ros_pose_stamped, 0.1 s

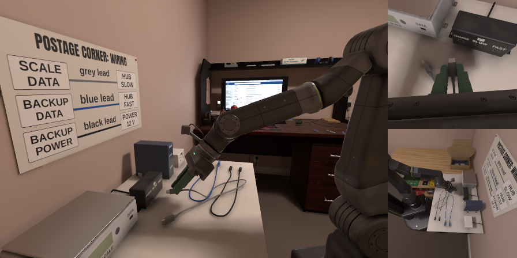R 547 -112 63, 66 3 -75, 6 -100 1, 15. Camera 551 382 334, -11 -97 -21, -99 12 -2
pose: {position: {x: 0.5471, y: -0.1117, z: 0.0628}, orientation: {x: -0.935, y: -0.028, z: -0.354, w: 0.006}}
gripper: {position: 0.0150}

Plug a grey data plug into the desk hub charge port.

pose: {position: {x: 0.5432, y: -0.1211, z: 0.0594}, orientation: {x: -0.934, y: 0.047, z: -0.355, w: -0.017}}
gripper: {position: 0.0000}
